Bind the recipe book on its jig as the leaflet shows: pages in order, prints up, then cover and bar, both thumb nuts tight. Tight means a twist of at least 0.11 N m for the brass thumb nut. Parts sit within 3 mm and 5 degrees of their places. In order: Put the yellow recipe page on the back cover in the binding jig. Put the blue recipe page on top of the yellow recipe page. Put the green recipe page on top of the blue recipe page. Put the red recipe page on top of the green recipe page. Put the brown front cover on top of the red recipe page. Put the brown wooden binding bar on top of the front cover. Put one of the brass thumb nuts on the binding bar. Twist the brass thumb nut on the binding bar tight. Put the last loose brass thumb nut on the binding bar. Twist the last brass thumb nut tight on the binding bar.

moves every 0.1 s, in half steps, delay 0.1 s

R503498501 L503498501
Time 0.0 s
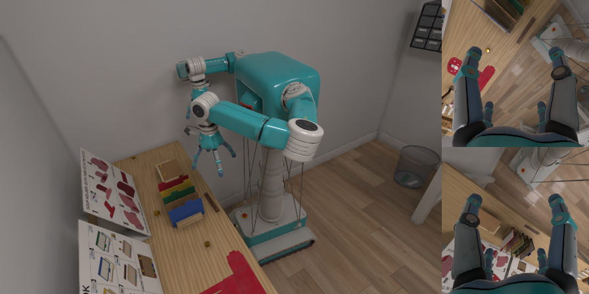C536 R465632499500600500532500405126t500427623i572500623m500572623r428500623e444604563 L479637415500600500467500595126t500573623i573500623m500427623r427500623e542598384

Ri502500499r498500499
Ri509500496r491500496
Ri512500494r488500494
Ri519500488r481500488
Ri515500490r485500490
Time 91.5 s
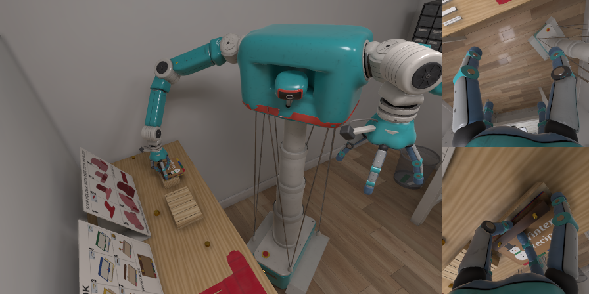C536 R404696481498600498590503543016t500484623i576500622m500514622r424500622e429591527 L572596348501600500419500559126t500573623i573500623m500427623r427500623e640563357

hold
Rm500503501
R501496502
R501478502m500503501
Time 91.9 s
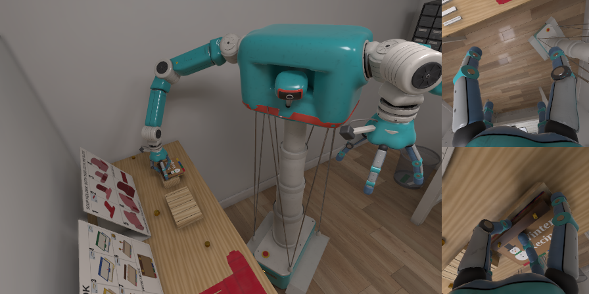C536 R404696481498600499590503543020t500482623i576500622m500516622r424500622e429591527 L572596348501600500419500559126t500573623i573500623m500427623r427500623e640563357

R500458500i501500499r499500499
R499448498i510500495r490500495
R500452500t500499500i514500492r486500492
R499468503i516500490r488500493
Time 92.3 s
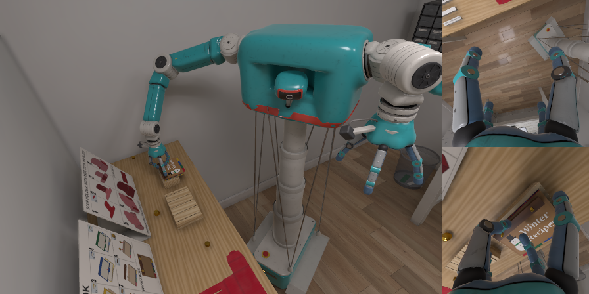C536 R404687481497600498590503543022t500482623i583500618m500518623r417500618e428585530 L572596348501600500419500559126t500573623i573500623m500427623r427500623e640563357

Ri510500493r490500493
Ri508500494m500501501r492500494
Rr493500495
R502496499i503500497
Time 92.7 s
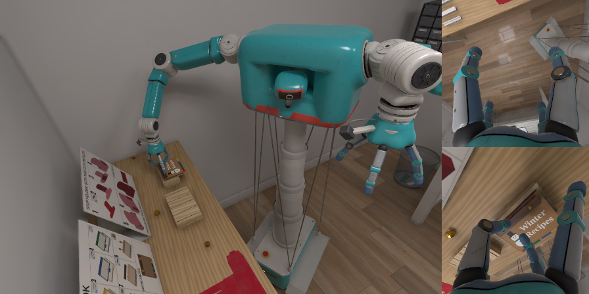C536 R404685481498600498590503543024t500481623i594500610m500519623r406500610e428584531 L572596347501600500419500559126t500573623i573500623m500427623r427500623e640563357

R509486495
R515474490i502500498
R527462479i502500498
R540454468
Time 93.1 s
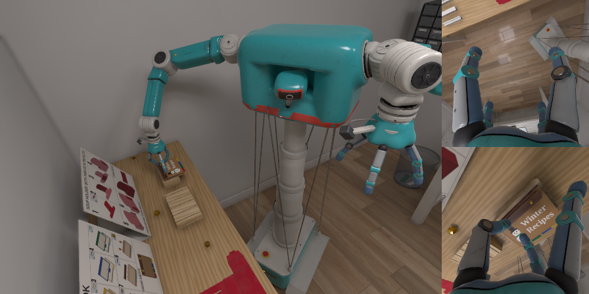C536 R407681478498600499590503543024t500481623i594500611m500519624r404500609e428581531 L572596348501600500419500559126t500573623i573500623m500427623r427500623e640563357

R555446455
R567440447i502500498
R571436442501502497500
R575434440e493476465
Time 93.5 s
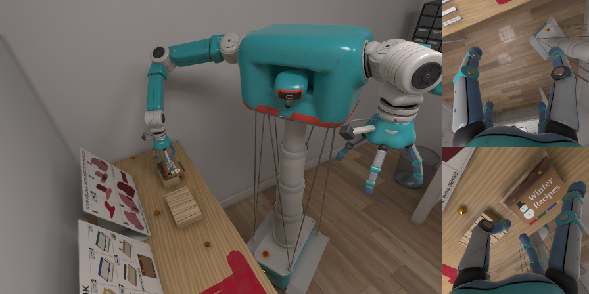C536 R420669467498600499591502542024t500481623i593500612m500519624r404500609e427576529 L572596348501600500419500559126t500573623i573500623m500427623r427500623e640563357

R575432440i502500498e494480463
R575432440e495486457
R575434440i502500498
R575434440i502500498
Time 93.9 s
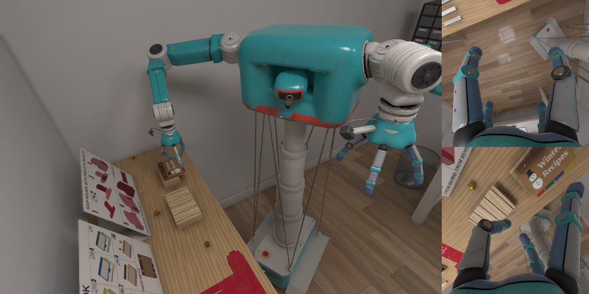C536 R436655454499600499591502542024t500481623i592500613m500519624r404500609e426572520 L572596348501600500419500559126t500573623i573500623m500427623r427500623e640563357

R575436440502500499500i502500498
R569438443
R561444452
R547450461
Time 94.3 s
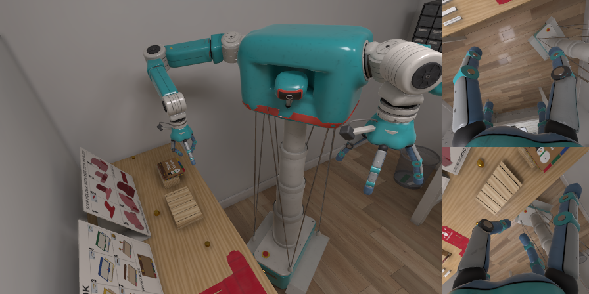C536 R451642442499600500591501542024t500481623i590500614m500519624r404500609e426571507 L572596347501600500419500559126t500573623i573500623m500427623r427500623e640563357

R533460476
R519468485
R511482494501500497500
hold
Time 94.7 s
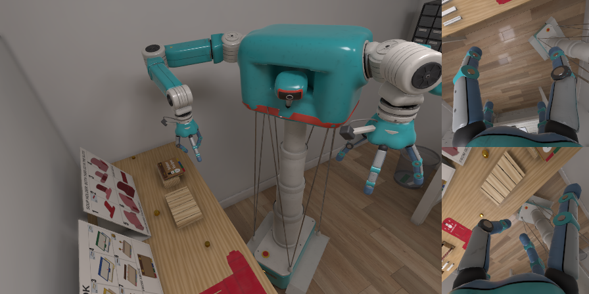C536 R456635438500600500591500542024t500481623i590500614m500519624r404500609e427569502 L572596347501600500419500559126t500573623i573500623m500427623r427500623e640563357

R501498502
hold
Rt500499501i507500494
Rt500492502i504500496m500508502r503500502
Rt500475505i496500503m500525505r510500508
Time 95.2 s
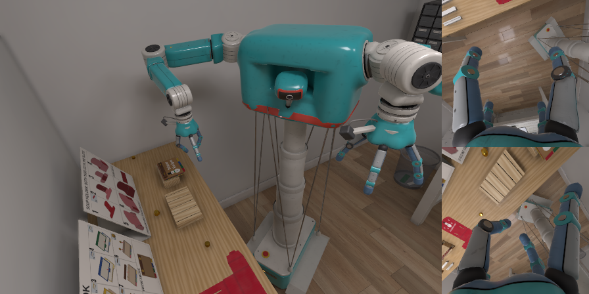C536 R456636438500600500591500542028t500479624i593500612m500520624r405500609e427569502 L572596347501600500419500559126t500573623i573500623m500427623r427500623e640563357

Rt500459502i485500509m500542502r518500511
Rt500459499i482500510m500545498r520500512
Rt500469495i487500506m500532495
Ri494500502
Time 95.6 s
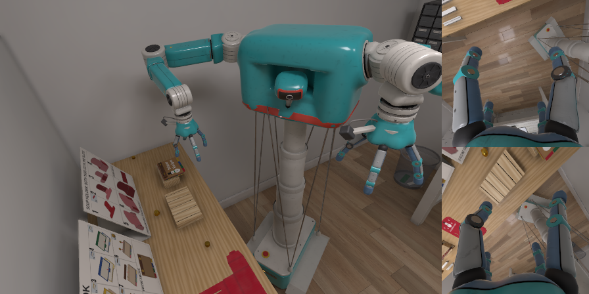C536 R456636438500600500591500542119t500434626i573500624m500566626r424500622e427569502 L572596347501600500419500559126t500573623i573500623m500427623r427500623e640563357

Ri500500498
Ri502500498
B501500500
B509500500
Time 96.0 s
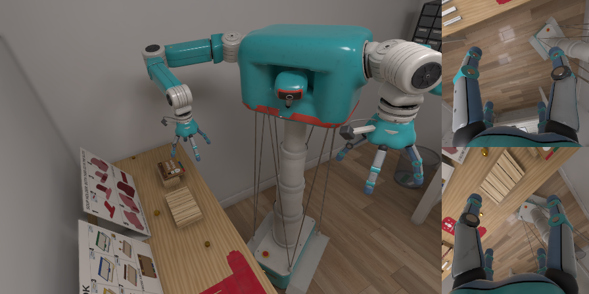C536 R456636437500600500591500542126t500427623i571500624m500572624r427500623e426569502 L572596347500600500419500559126t500573623i573500623m500427623r427500623e640563357

B523500500
Rt500501500 B537500501
B547500501
B552500501
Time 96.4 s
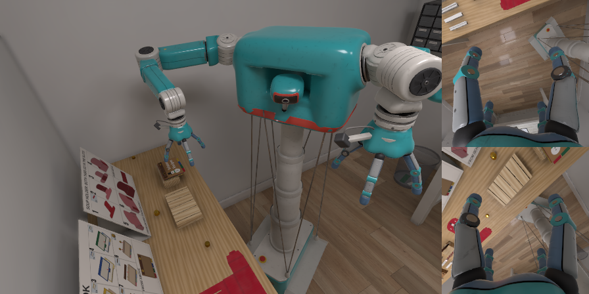C536 R447636426500600500591500542126t500427623i572500624m500572623r427500623e418569491 L563596336500600500419500559126t500573623i573500623m500427623r427500623e631563345

B551500502
B544500502
B532500502
B516500501
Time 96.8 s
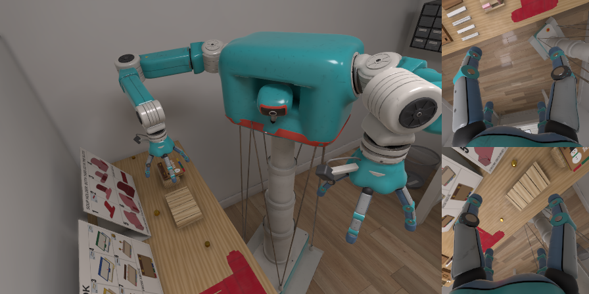C536 R436636410501600500591499542126t500428623i572500624m500572623r427500623e407569476 L552596320501600500419500559126t500573623i573500623m500427623r427500623e621563331

hold
hold
hold
hold
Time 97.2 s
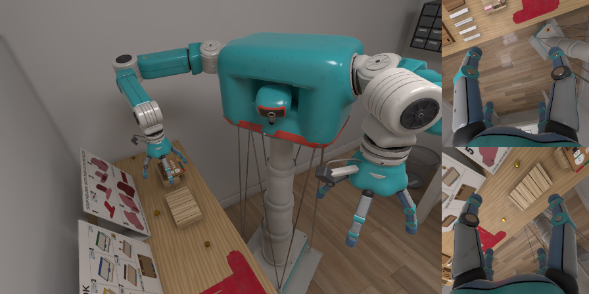C536 R436635410500600500591500542126t500428623i572500624m500572623r427500623e406569475 L553595321500600500419500559126t500573623i573500623m500427623r427500623e620563330

hold
hold
hold
hold
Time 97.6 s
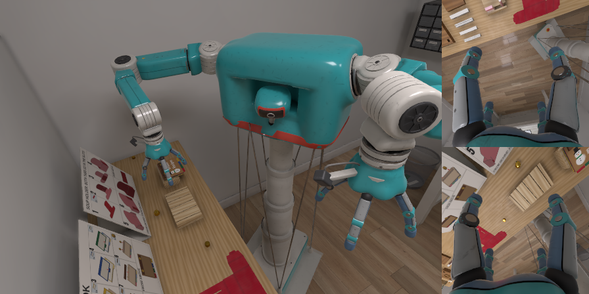C536 R436635410500600500591500542126t500428623i572500624m500572623r427500623e406569475 L552596320500600500419500559126t500573623i573500623m500427623r427500623e620563330

hold
B500500500
R501504502e501516502 L501504502e500510500
R502516504e499538503 L502516504e499524498
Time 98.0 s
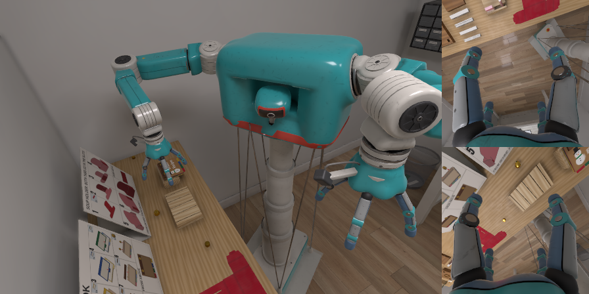C536 R435636410500600500591500542126t500428623i572500624m500572623r427500623e406570475 L552596320500600500419500559126t500573623i573500623m500427623r427500623e620564330

R501532502e499556503 L502532504e499538498
R500544500e501564502 L500544500e500548500
R500552500e501570502 L500552500e500554500
R501546502e501566502 L501546502e500552500
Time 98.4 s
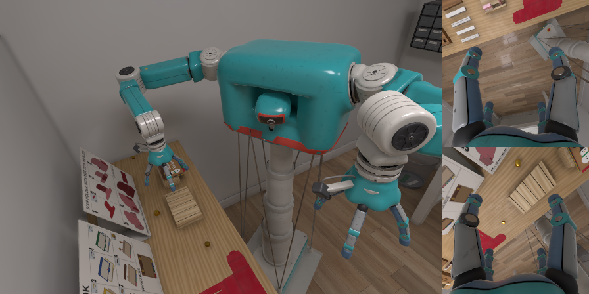C536 R435646410500600500591499542126t500428623i572500624m500572623r427500623e406583475 L552606320501600500419500559126t500573623i573500623m500427623r427500623e620574330

R503542501e501560502 L502542504e500550500
R503538501e501554502 L503540501e500546500
R501534502e501546502 L503534501e500540500
R501532502e501542502 L501532502e500536500
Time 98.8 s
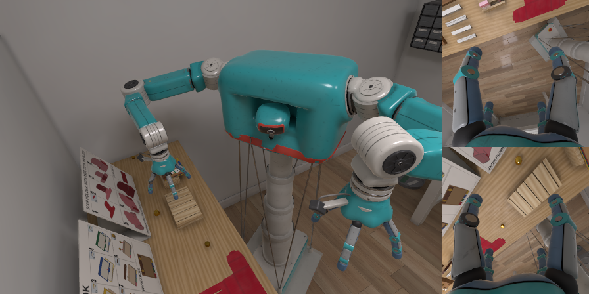C536 R436655410500600500591500542126t500428623i572500624m500572623r427500623e406595476 L552615320500600500419500559126t500573623i573500623m500427623r427500623e620584330

R501530502e501540502 L501530502e498532501
R501526502e500538500 L501526502e500530500
R501530502e501546502 L501530502e498536501
R501532502e501548502 L501530502e499540498
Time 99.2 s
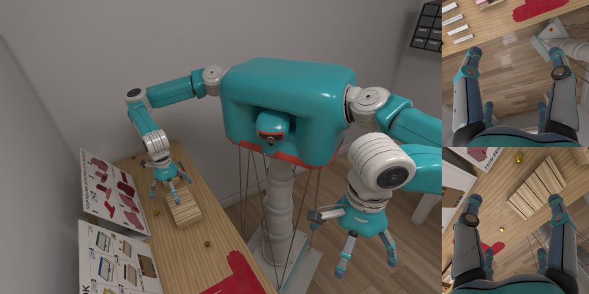C536 R436662410500600500591500542126t500428623i572500624m500572623r427500623e406604476 L552622320501600500419500559126t500573623i573500623m500427623r427500623e620591330

R501524502e500542500 L501522502e497536499
Re500528500 Le497520499
hold
hold
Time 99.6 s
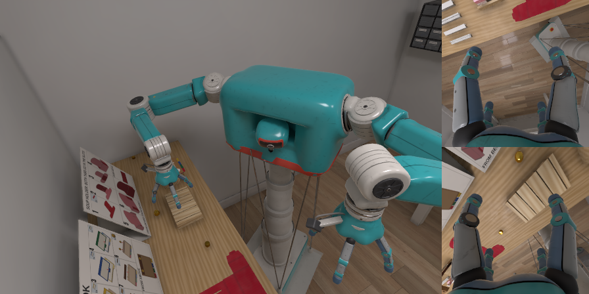C536 R436665410500600500591500542126t500428623i572500624m500572623r427500623e406610476 L552625320500600500419500559126t500573623i573500623m500427623r427500623e619595330

hold
hold
R506512494500496500500t500505500i496500500m500495500r505500500
R514526488500492500500t500512500i489500500m500489500r512500500
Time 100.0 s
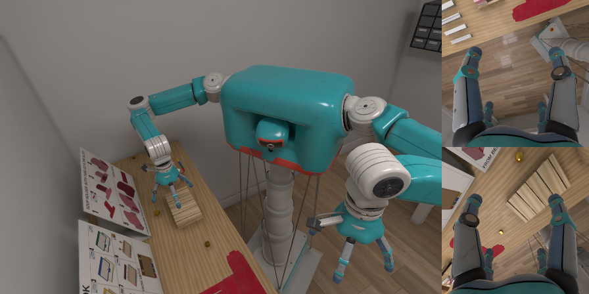C536 R436666409500600500590500543126t500429623i571500624m500571624r429500624e407611476 L552625320501600500419500559126t500573623i573500623m500427623r427500623e619595330

R528538476498486501500t500512500i489500500m500489500
R541546462498482501500t500510500i490500499m500490499r510500499
R554552449498480501500t500506500i490500499m500490499r510500499
R564556441498478501500t500505500i490500500m500490500r511500500
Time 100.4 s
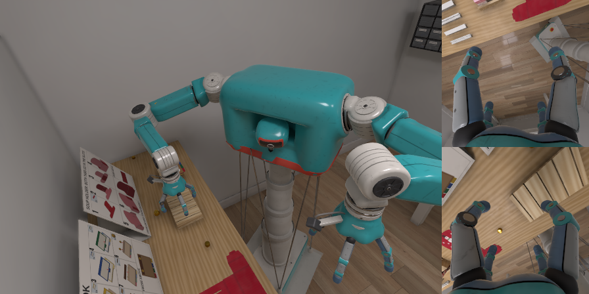C536 R444676401500600500584500554100t500443624i557500623m500557623r443500623e410618465 L552625320501600500419500559126t500573623i573500623m500427623r427500623e619595330

R568556437498478501500t500504500i489500500m500489500r512500500
R568556437498480501500t500505500i488500500m500488500r512500500
R560554446498480501500t500507500i489500500m500489500r512500500
R546550460498480501500t500508500i488500500m500488500r512500500
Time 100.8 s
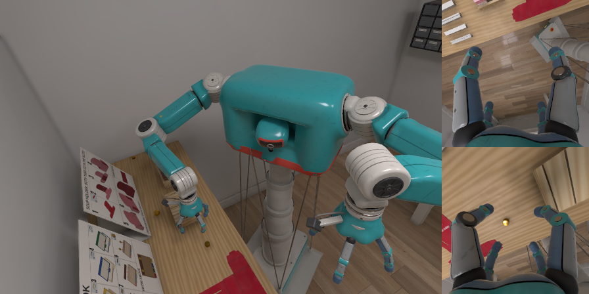C536 R457689388499600500575501567081t500449624i544500623m500544623r457500623e420627449 L552625320501600500419500559126t500573623i573500623m500427623r427500623e619595330

R531540472498484501500t500509500i488500500m500488500r512500500
R520530483498490501500t500508500i488500500m500488500r512500500
R510516493t500511500i487500500m500487500r512500500
R503504501500498500500t500512500i489500500m500489500r508500500
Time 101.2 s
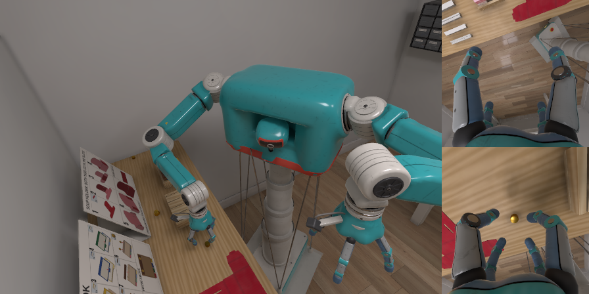C536 R462696383499600499569502573057t500460624i530500624m500530624r470500623e425630445 L552625320501600500419500559126t500573623i573500623m500427623r427500623e619595330

Rt500513500i494500500m500494500r506500500
R501498502t500513500i496500500m500496500r504500500
Rt500504499i493500498m500493498r507500498
Rt500504500i498500500m500499500r502500500
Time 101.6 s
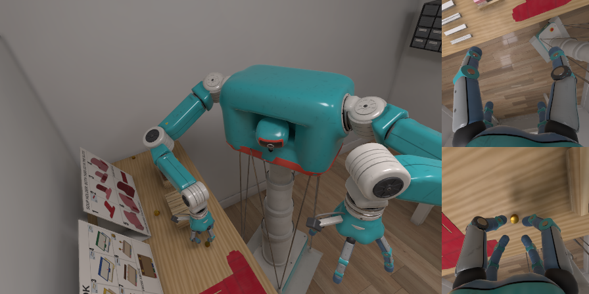C536 R462696383499600499568502573035t500474623i523500623m500523623r477500623e425630445 L552625320501600500419500559126t500573623i573500623m500427623r427500623e619595330

R501500502t500504499i496500499m500496499r504500499
R504518500t500503500i501500501m500501501r499500501
R506540499t500502500i501500500m500501500
R506548499
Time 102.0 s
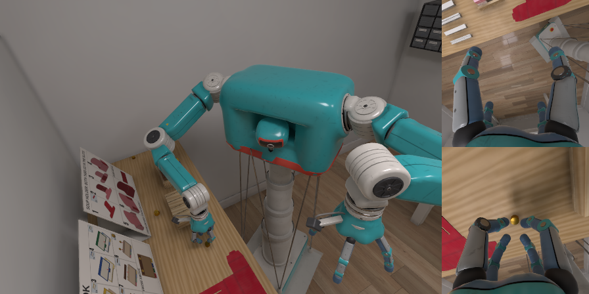C536 R463701383499600499568501573030t500477623i521500623m500521623r479500623e427633444 L552625320501600500419500559126t500573623i573500623m500427623r427500623e619595330

R504544500t500504500i496500500m500496500r504500500
R503530501t500505500i495500500r506500500
R501514502t500505500i495500500m500495500
Rt500505500i495500500m500495500r506500500
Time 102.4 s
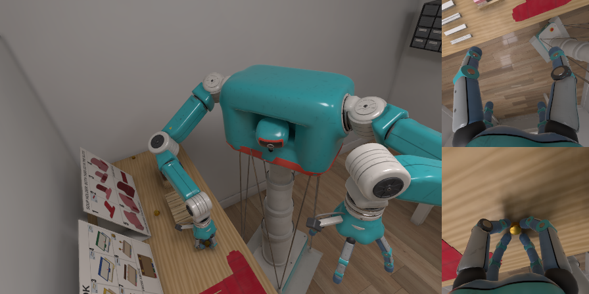C536 R463708383499600499568501573022t500482623i518500623m500518623r483500623e429636444 L552625320501600500419500559126t500573623i573500623m500427623r427500623e619595330

Rt500505500i495500500m500495500r506500500
R501498502t500505500i495500500m500495500r506500500
Rt500501499i498500499m500498499r502500499
R499492503t500505497i492500496m500493496r508500495
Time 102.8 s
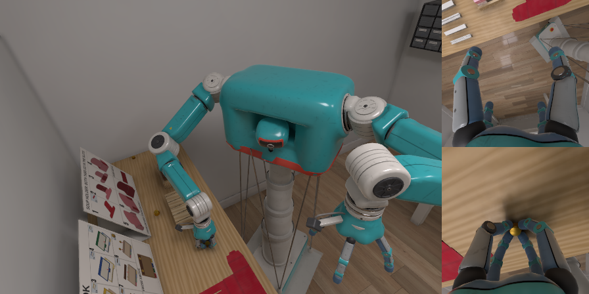C536 R463708383499600499568502573017t500485624i516500624m500515624r485500625e429636444 L552625320501600500419500559126t500573623i573500623m500427623r427500623e619595330

R495460512500498500500t500509495i486500492m500487493r514500492
R488424520499494498500t500512494i482500490m500483491r518500490
R473416539500490500500
R462430561500488500500m500485492
